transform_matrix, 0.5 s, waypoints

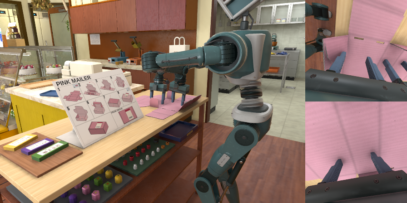R 527 38 16, 0 17 -98, -100 -2 0, 78. L 356 62 47, 16 -10 -98, 99 1 16, 55. Base. Camera -247 1150 430, 56 -77 -29, -81 -58 -2
right matrix: 0.024 -1.000 -0.002 0.527 -0.984 -0.024 0.174 0.038 -0.174 -0.002 -0.985 0.016; gripper: 0.078
left matrix: 0.006 0.987 0.159 0.356 0.995 0.010 -0.096 0.062 -0.097 0.159 -0.983 0.047; gripper: 0.055
base: 0.000 0.000 0.000

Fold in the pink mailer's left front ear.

right matrix: 0.023 -1.000 -0.007 0.523 -0.985 -0.024 0.173 0.037 -0.173 0.003 -0.985 0.016; gripper: 0.080
left matrix: -0.006 1.000 0.009 0.394 0.991 0.007 -0.137 0.034 -0.137 0.008 -0.991 0.018; gripper: 0.080
